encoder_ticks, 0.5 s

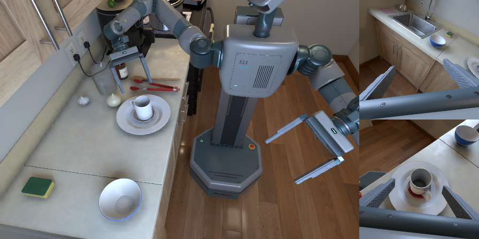R joints 75 143 -74 128 -41 65 -62, 211 -526 159, 51 42 -75, 64 -77 0, 128. L joints 62 33 -29 128 -105 82 41, 574 49 243, 43 -75 -50, -68 -63 36, 128. Torso joints 666. Camera 940 -197 819, -64 -11 -76, -15 99 -2
2901,3678,1205,3502,1586,2789,1338,128,2753,2423,1714,3499,859,2977,2511,128,666

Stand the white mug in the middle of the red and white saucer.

2930,3677,1226,3438,1648,2887,1275,128,2753,2423,1714,3499,858,2977,2511,128,666
